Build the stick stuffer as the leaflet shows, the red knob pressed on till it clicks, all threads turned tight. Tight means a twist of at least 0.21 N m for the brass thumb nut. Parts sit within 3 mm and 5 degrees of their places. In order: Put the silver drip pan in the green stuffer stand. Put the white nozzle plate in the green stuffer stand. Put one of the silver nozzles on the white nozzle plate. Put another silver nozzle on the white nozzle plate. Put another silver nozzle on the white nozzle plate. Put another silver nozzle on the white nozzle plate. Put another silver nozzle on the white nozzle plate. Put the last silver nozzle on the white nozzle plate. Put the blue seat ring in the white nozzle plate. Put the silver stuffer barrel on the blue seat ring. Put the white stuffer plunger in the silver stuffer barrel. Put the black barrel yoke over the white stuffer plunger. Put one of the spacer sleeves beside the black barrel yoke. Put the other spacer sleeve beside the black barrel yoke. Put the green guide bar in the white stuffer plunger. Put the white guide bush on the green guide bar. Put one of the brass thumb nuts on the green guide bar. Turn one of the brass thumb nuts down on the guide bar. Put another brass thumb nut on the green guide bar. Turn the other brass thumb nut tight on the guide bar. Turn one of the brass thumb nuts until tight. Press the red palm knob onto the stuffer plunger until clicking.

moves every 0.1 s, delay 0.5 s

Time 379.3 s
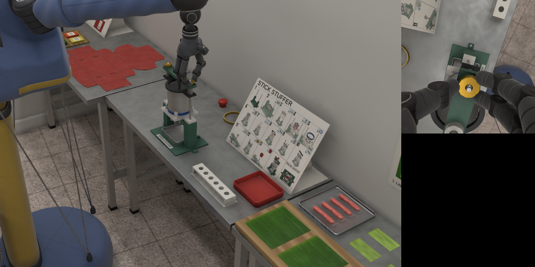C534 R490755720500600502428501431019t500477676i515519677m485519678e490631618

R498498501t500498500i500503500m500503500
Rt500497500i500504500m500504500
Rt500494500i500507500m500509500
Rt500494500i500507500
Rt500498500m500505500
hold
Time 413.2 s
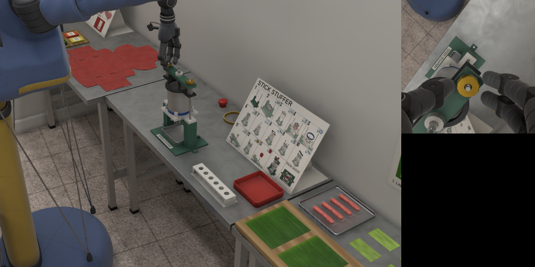C534 R467755755500600501537499593036t500470677i515529678m485529678e502631660

Rt500501500i500495500m500495500
Rt500499500i500495500m500495500
Rt500499500i500495500m500495500
Ri500499500m500495500
R499499500m500495500
Rm500495500
Rt500511497i500491497m500493497
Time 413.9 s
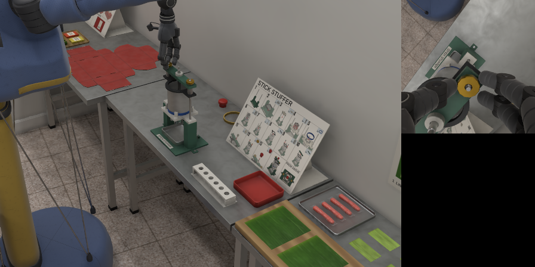C534 R467755755500600501537499593027t500474677i515523678m485523678e502631660

Rt500521492i500482494m500486494
Rt500529487i500476490m500479490
Rt500523490i500480492m500483492
Rt500522491i500481493m500483493
R499498500500502500500t500525489i500479491m500481491
R499499500500508500500t500527487i500477490m500479490
R500499499500513500500
R500499499499517500500t500527488
R501499499499519500500t500526489m500477490e500500499
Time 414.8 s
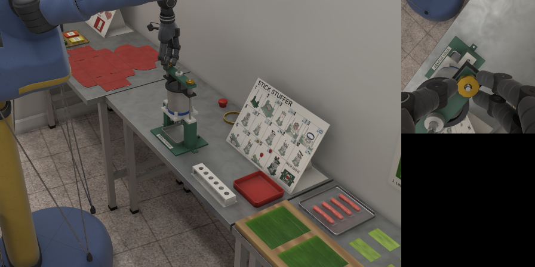C534 R467755755500600501537499593021t500475676i515520678m485517678e502631660

R502499498499520499500
R503499498499517499500
hold
hold
hold
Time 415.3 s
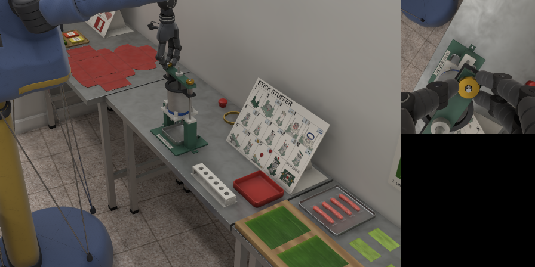C534 R467755755500600502551498586020t500476675i515519678m485519678e502633659

R503498497t500513495i500490496m500487496
R502498498t500499500i500500499m500499500
Rt500498500i500502500m500501500
Rt500497500i500503500m500502500
Rt500497500i500504500m500503500
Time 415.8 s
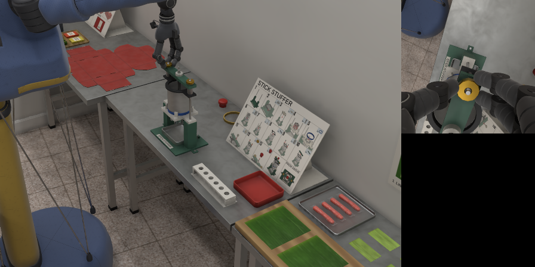C534 R466755756499600503567498574019t500476675i515517678m485520678e502633658

Rt500494500i500512500m500507499
Ri500514500m500508499
Rt500498501i500514501m500505500
R500496500t500497501i500511500m500505500
R498488502t500490501i500511500m500510500
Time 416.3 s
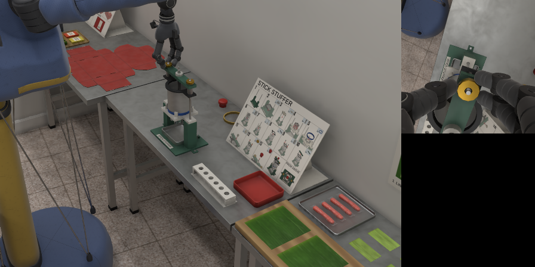C534 R466755756499600503567499574024t500474676i515518678m485523679e502633658

R498480502t500490500i500507500
R500480503e495487496
R504484505499498500500e494479499
R515487511499494500500e492474507
R527490519500491499500e495483509
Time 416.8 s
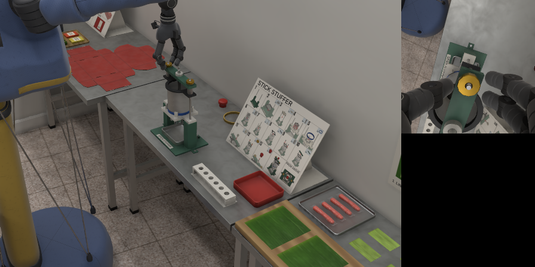C534 R467755754500600502568499573041t500468676i515534678m485531678e502632658

R534502525500487499500e501499515
R536514527500483499500e505510521
R532524527500482499500e507516524
R527529525500481499500e509522523
R522532521500481498500e510529520
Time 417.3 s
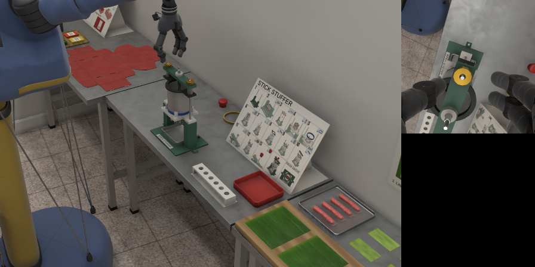C534 R471746757500600501565499576059t500458676i515540678m485540678e499622660

R520533519501481498500e508527519
R518534519501481498500
R519533519501482498500
R519535519501482498500
R519536520501481498500
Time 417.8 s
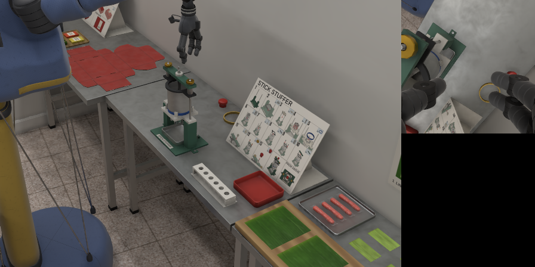C534 R489755771500600500540500592059t500458676i515540678m485540678e501626672

R520537520501481498500e502521526
R522538521501481498500
R523539522501482498500
R524540522501485498500
R525540523501490499500e499530529
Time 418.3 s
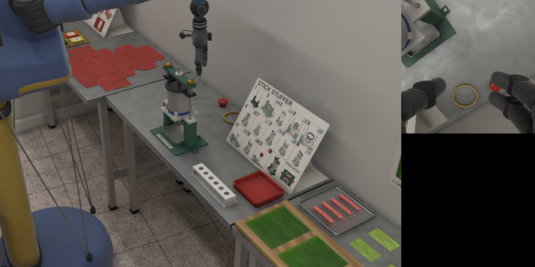C534 R500773782502600501506499600059t500458676i515540678m485540678e504638684

R525540523501494499500e498532529
R523538522e497532527
R520534519e496532525
R514526514e497526518
R508517508e498517512
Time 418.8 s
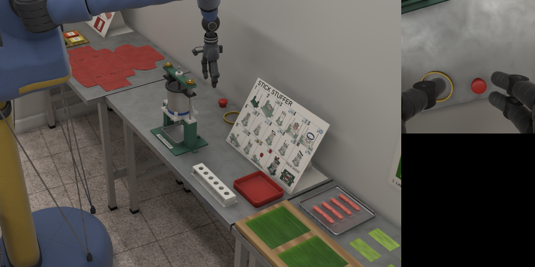C534 R513795793503600503473498596059t500458676i515540678m485540678e505650699

R502508503e499510506
hold
hold
hold
hold
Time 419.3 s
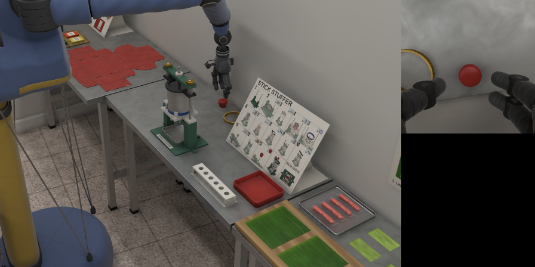C534 R526814804503600503468498595059t500458676i515540678m485540678e503665713

R498506501
R498513501500500501500
R497519500e500526503
R498520500500500501500e500532500
R498518500e499527502
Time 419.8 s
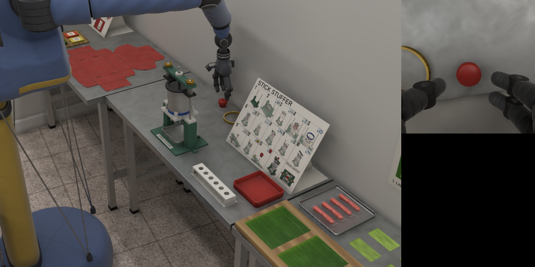C534 R526817805504600504468498595059t500458676i515540678m485540678e503667714

R499511500
R498504501
hold
hold
hold
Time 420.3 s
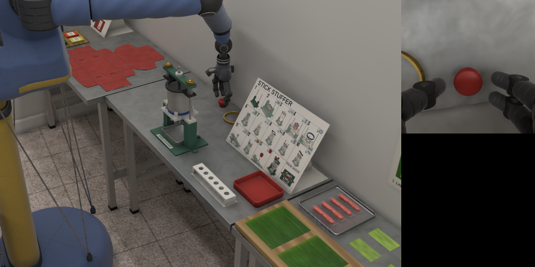C534 R526824805502600503468497595059t500458676i515540678m485540678e503675715

hold
hold
Rt500505500i500495500m500495500
hold
Rt500505500i500495500m500495500
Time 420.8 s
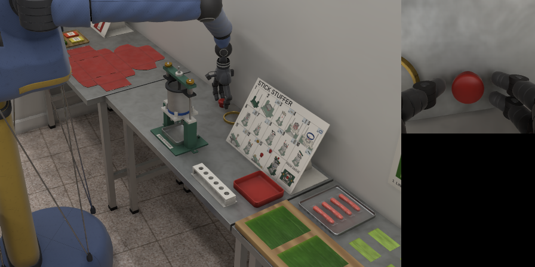C534 R526828805502600504468497595059t500458676i515540678m485540678e502678715

Rt500505500i500495500m500495500
Rt500505500i500495500m500495500
Rt500505500i500495500m500495500
Rt500505500i500495500m500495500
Rt500505500i500495500m500495500
Rt500505500i500495500m500495500
Rt500501500i500499500m500499500
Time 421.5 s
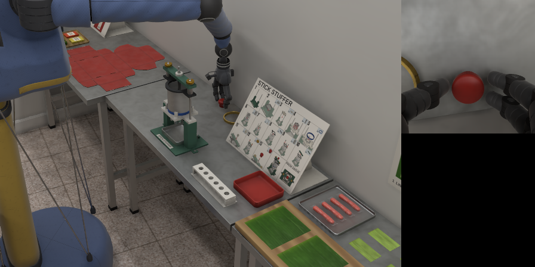C534 R526828805502600504468497595048t500464676i515535678m485535678e502678715

Rt500504499i500497499m500497499
Rt500509497i500494498m500493498
Rt500512496i500491497m500491497
hold
Rt500512497i500491498m500490498
hold
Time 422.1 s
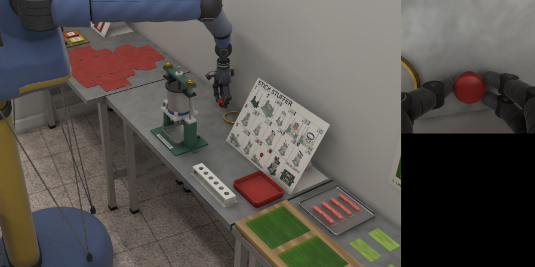C534 R526828805502600504468497595035t500470677i515528678m485528678e502678715

hold
R499488500
R499479500
R497477498
R495480494
R490477486
R485471479499499500500e506478478
R481464475e505472474
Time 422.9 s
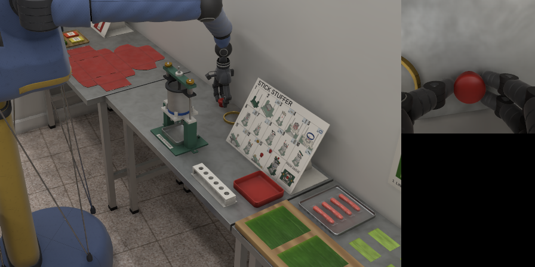C534 R526826805502600503468497595033t500471677i515527678m485528678e503677714

R479460473e505472468
R478458472e504473466
R478457472499499501500e502473467
R478458474e500472470
R478458474499499501500e498471471
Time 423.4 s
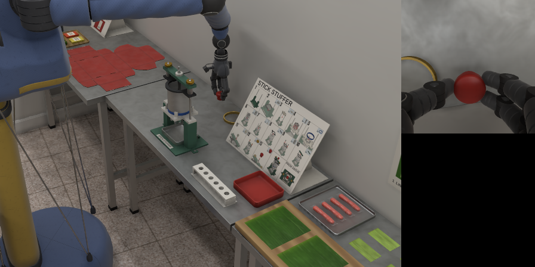C534 R522814799503600504468498595033t500471677i515528678m485528678e505668705

R478456475499499501500e497471471
R477456475499499501500e496474470
R478456476499499501500e495474471
R478456476e494475470
R477456476499499501500e492474471
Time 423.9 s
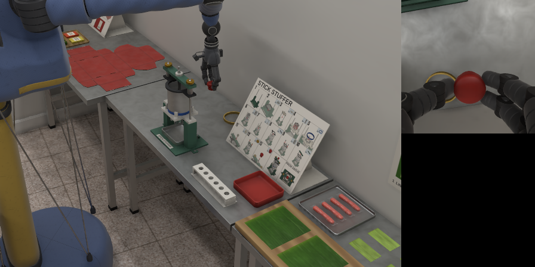C534 R511792784503600504466498594033t500471677i515528678m485528678e507651687

R477457475e491475470
R476458474499499501500e490477468
R476460471e489479466
R475465468499499501500e488482463
R475469464e487485460
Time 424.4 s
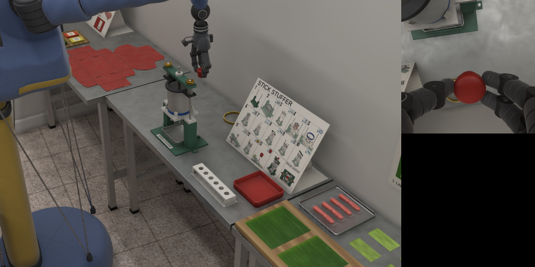C534 R500769770503600504465497593033t500471677i515528678m485528678e504635670

R476475463499499501500e487490459
R478482464e488495461
R484490472e491500470
R490496483e495502481
R494498493
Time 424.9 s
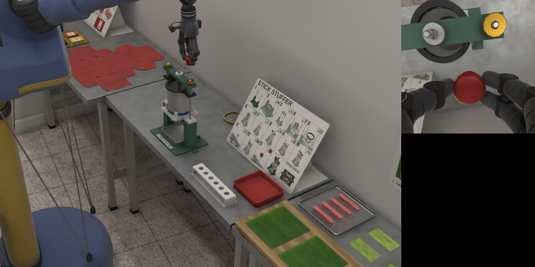C534 R488748754503600504463497593033t500472677i515528678m485528678e498622651

R497499499499500501500
hold
hold
hold
hold
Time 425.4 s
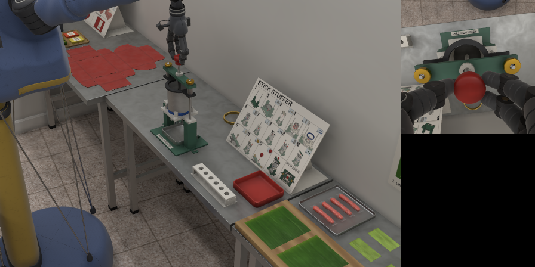C534 R479740737503600504462497592033t500472677i515528678m485528678e492619634

R499502501t500514495i500489497m500488496
R500506502500499501500t500523491i500482494m500481493
R500508501t500528488i500478492m500477491
R499508501t500528488i500478492
R498510500m500477492
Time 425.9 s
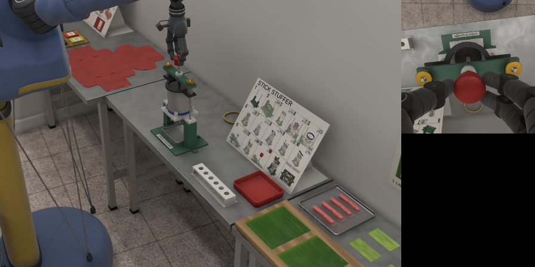C534 R478740737502600503462498592033t500472677i515528678m485528678e492619634

R498511500
R498510501
R498509501
R499509501
R499509500
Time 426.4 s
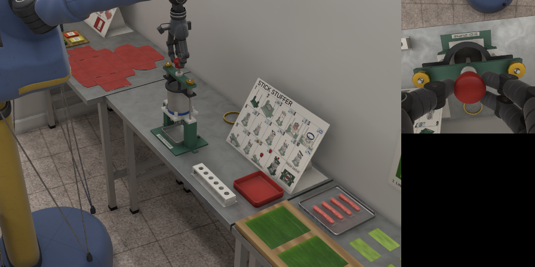C534 R479744737501600503461497592032t500472676i515527678m485527678e493622635

hold
hold
R499502500499500501500e499498501
R499496500e498496501
R498491501499500501500
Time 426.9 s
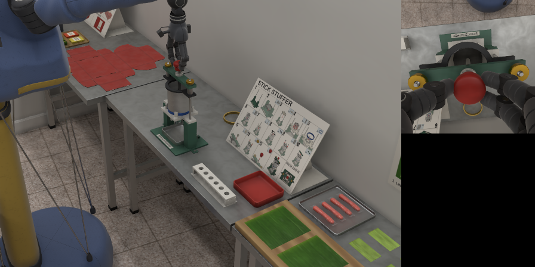C534 R479747737501600504461497592032t500472676i515526677m485527677e494624635

R497488500
R497489500499500500500
hold
hold
R499498501
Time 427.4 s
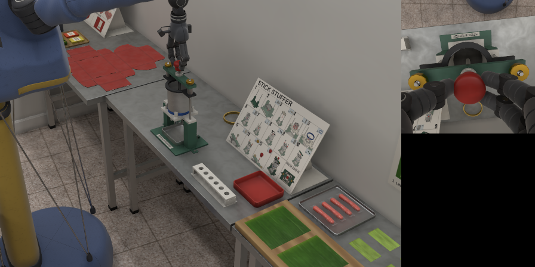C534 R479746737500600503461497592032t500472676i515526677m485527677e494623635

hold
hold
R498501500499501501500
R498504500498501502500
R499505501
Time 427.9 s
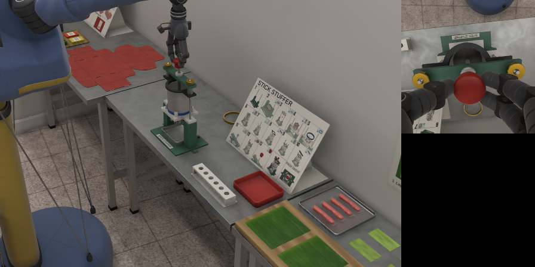C534 R479743737500600502461498592032t500472676i515526677m485527678e493621635

R499504501
hold
hold
hold
R499499501t500515495i500489497m500488497
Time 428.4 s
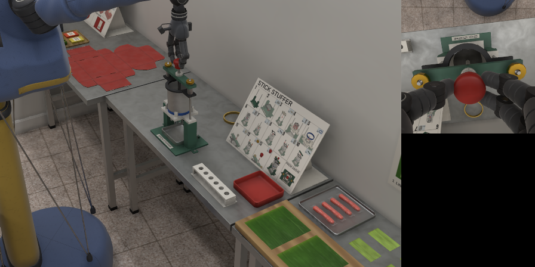C534 R479745737498600501462498592032t500472676i515526677m485527677e494622636

R499499501t500501500i500499500m500499500
Rt500499500i500501500m500501500
Rt500498500i500503500m500503500
Rt500497500i500504500m500504500
R498499500500500500500t500492500i500509500m500509500
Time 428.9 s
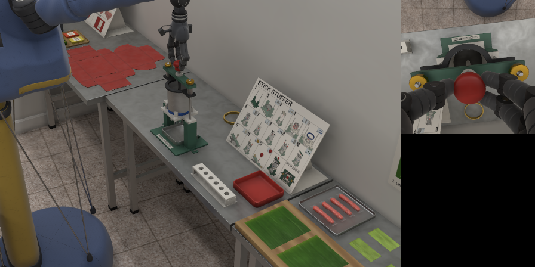C534 R479746737498600501462498592032t500472676i515526677m485527677e494623636

Rt500489500i500510500m500510500
Rt500492500
Rt500497500
Rm500501500
hold
R499498501
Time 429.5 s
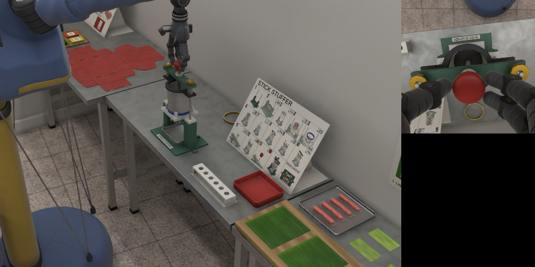C534 R479746737498600501462498592047t500464676i515534678m485534678e494623637

R499493501
R498484501
R498472500e492487491
R498460500e488479489
R498455501e487477489
R498456501e483469492
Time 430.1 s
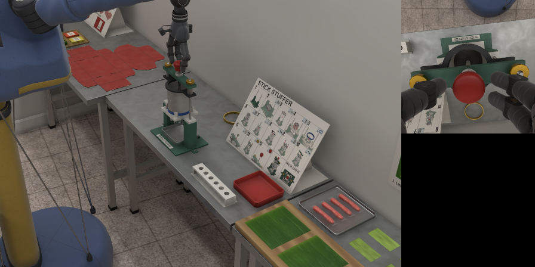C534 R479746737498600501462498592057t500459676i515540678m485539678e494623637

R499464501e482467495
R499474501e487478495
R499485501
hold
R499498500
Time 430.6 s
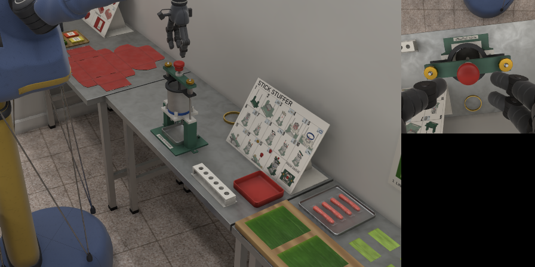C534 R479728737498600501462498592057t500459676i515540678m485539678e489614633

hold
hold
hold
hold
R498499501
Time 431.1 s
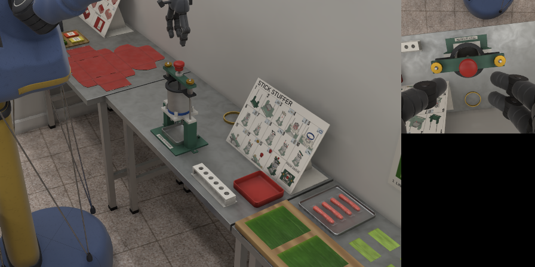C534 R479719737498600501462498592057t500459676i515540678m485539678e484603632

R498499501
hold
hold
hold
hold
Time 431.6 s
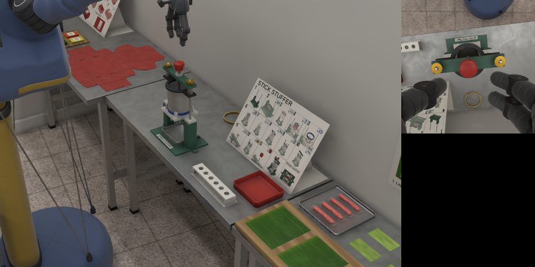C534 R479719737498600501462499592057t500459676i515540678m485539678e483603632

hold
hold
hold
hold
hold
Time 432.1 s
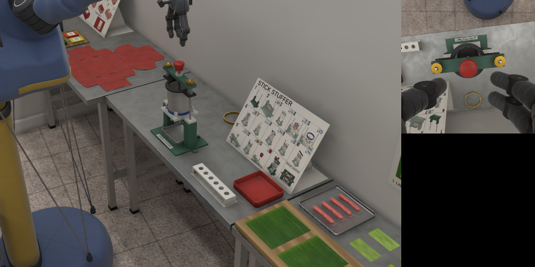C534 R479719737498600501462499592057t500459676i515540678m485539678e484603632

done
